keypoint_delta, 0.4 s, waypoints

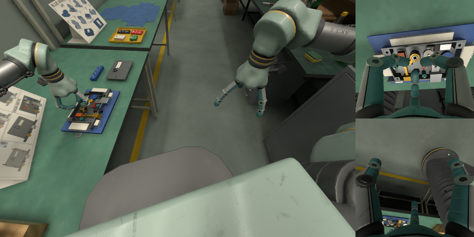R 220 368 336, 0 100 0, -33 0 -94, 142, tips 0 -82 147, 71 41 146, -71 41 146. L -449 479 407, -1 100 -1, -33 1 94, 25, tips 0 21 132, 18 -10 133, -18 -10 133. Base. Camera 537, 0 82 57, 100 0 0

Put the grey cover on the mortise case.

R500500500500500501500500501t500500500i500500500m500500500 L501487492502500497499501505i501500500m500501500 B500500500
